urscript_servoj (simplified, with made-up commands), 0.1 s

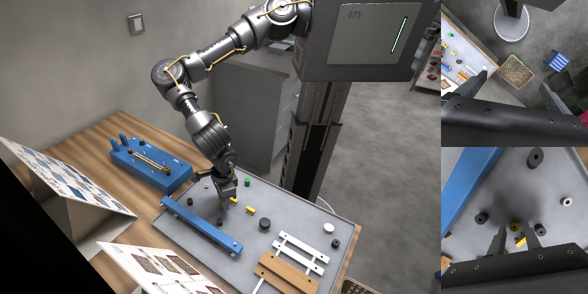R joints 48 62 -75 104 -71 -24 13, 388 -426 33, 0 0 -100, -92 -38 0, 35. L joints 136 20 -88 140 -64 41 -140, 296 113 466, 0 0 -100, 0 100 0, 110. Torso joints 891. Camera 922 -393 714, -77 -5 -64, -5 100 -2
right: servoj([0.8295, 1.0787, -1.3061, 1.8100, -1.2400, -0.4113, 0.2213])
right: rq_move(173)
left: servoj([2.3788, 0.3555, -1.5326, 2.4375, -1.1104, 0.7078, -2.4412])
left: rq_move(0)
set_torso([0.891])

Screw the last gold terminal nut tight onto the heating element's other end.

right: servoj([0.8106, 1.0668, -1.3110, 1.7809, -1.2107, -0.4204, 0.1947])
left: servoj([2.3785, 0.3564, -1.5332, 2.4376, -1.1108, 0.7074, -2.4424])
